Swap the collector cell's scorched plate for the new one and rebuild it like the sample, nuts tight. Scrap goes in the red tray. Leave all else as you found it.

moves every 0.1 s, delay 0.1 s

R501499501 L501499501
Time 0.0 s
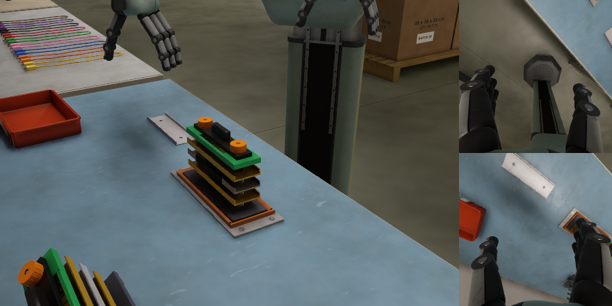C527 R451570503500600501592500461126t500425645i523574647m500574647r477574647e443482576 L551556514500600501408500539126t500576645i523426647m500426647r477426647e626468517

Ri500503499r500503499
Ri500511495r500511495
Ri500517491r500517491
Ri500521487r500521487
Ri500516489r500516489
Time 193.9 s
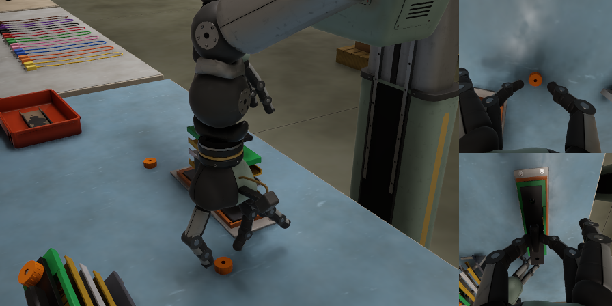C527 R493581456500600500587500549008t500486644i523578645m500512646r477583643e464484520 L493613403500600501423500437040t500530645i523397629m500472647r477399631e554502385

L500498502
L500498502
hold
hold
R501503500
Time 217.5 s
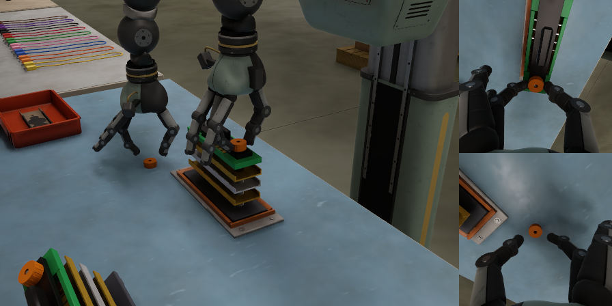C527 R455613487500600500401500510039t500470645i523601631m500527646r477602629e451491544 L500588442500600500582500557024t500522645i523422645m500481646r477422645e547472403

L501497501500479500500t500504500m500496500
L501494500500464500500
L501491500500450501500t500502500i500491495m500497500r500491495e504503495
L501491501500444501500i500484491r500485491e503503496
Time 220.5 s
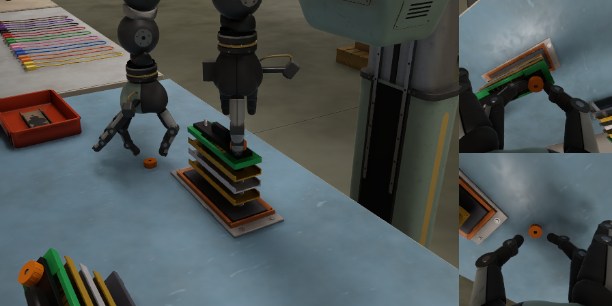C527 R455613486500600500401500510039t500470645i523601631m500527646r477602629e451491544 L500588442500600500496500400024t500522645i523398629m500481647r477398629e547487394

L501500500500517500500t500487495i500505504m500517493r500504503
L501500500500534500500t500482493i500506505m500523489r500506505
L501499500500550500500t500484494i500506505m500522490r500506505e500493503
L501499501500556500500i500506505r500506505
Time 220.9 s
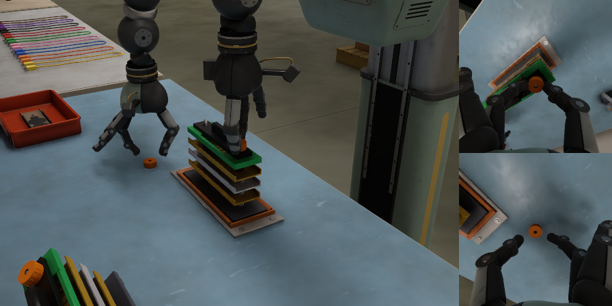C527 R455613486500600500401500510039t500470645i523601631m500527646r477602629e451491544 L500588442500600500468500405020t500520644i523401632m500483646r477401632e547487394

L501499501499557500500i500507505m500522491r500507505
L501499500500558500500i500507505r500507504e499492504
L501499500500559500500i500507504r500507504
L501499500500557500500i500507504r500507504
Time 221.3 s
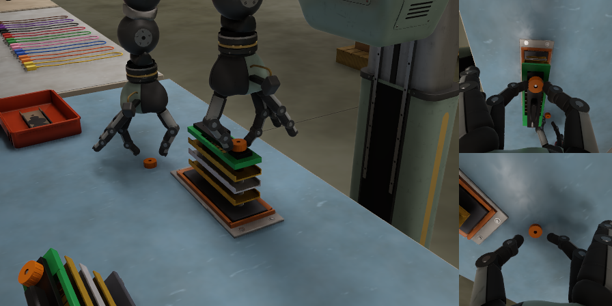C527 R455613486500600500401500510039t500470645i523601631m500527646r477602629e451491544 L500588442500600500407501463020t500520644i523409638m500483646r477409638e547483395

L501499500500559500500i500507504m500523490r500506503e499492505
L501499500500558500500i500507504r500505503
L501499500499559500500i500506503r500505503
L501499500500558500500
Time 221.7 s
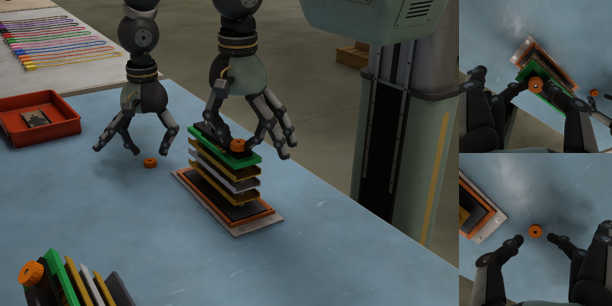C527 R455613487500600500401500510039t500470645i523601631m500527646r477602629e451491544 L500588442501600500411500547020t500520644i523417643m500483646r477416642e547480397

L501499500500558500500i500503501r500505503e500491505
L501499500500558500500
L501498500500558500500
L500499500500558500500e499492506
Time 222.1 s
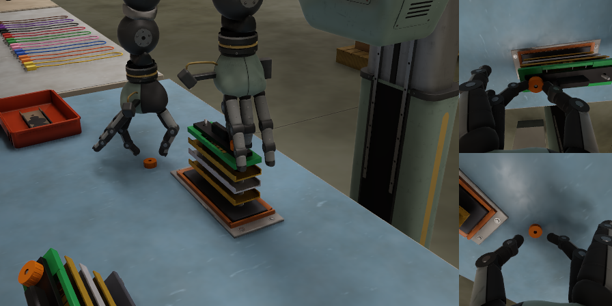C527 R455613487500600500401500510039t500470645i523601631m500527646r477602629e451491544 L500588442500600500479500598020t500520644i523422645m500483646r477421645e547476399

L500499501500558500500
L500498501500559500500
L500499501500554500500
L501499501500534500500
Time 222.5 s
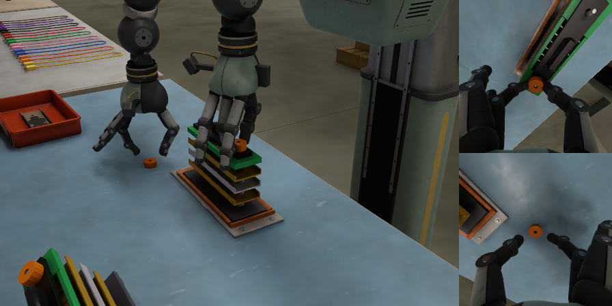C527 R455613486500600500401500510039t500470645i523601631m500527646r477602629e451491544 L500588442500600500562500579020t500520644i523422645m500483646r477422645e547473402

L501498501500512500500e499496504
L501498501500502500500
hold
hold
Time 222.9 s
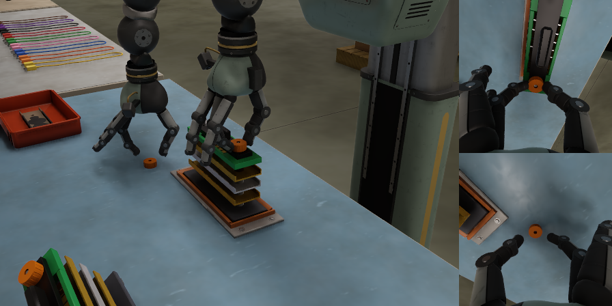C527 R455613486500600500401500510039t500470645i523601631m500527646r477602629e451491544 L500588442500600500583500556020t500520644i523422645m500483646r477422645e546471403

hold
hold
L500498501
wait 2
Lt500492498m500512496
L500498501500499500500t500499500m500501500
Lt500501500m500499500
hold
